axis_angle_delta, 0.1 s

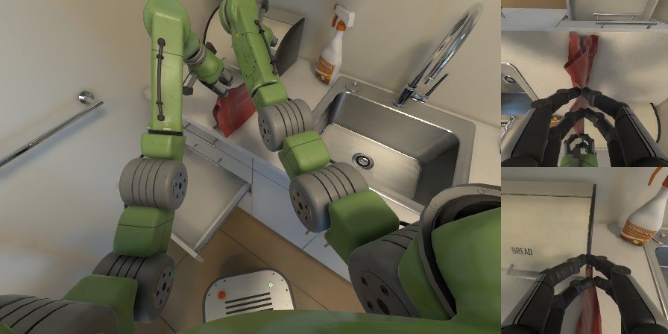R 832 -200 1087, 60 -46 -66, -61 -79 0, 0, tips 19 -2 147, 18 7 149, -18 20 144, -18 6 142. L 654 -22 1079, 36 -35 -86, 71 70 2, 0, tips 19 2 147, 18 -13 148, -18 -4 148, -18 5 148. Camera 104 -12 1469, 53 -10 -84, -17 -98 0

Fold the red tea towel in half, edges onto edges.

right position: 0.4 0.4 1.2; rotation: 0.12 0.23 0.97 0.3; gripper: 0.1; thumb: 0.0 3.4 -2.5; index: 0.0 -5.0 -4.2; middle: 0.0 -3.9 -2.2; ring: 0.0 3.3 -2.8
left position: 0.3 0.3 1.6; rotation: -0.56 -0.71 0.42 1.2; gripper: 0.0; thumb: 0.0 -1.8 -1.0; index: 0.0 2.7 -1.4; middle: 0.0 2.7 -1.6; ring: 0.0 -2.7 -1.6
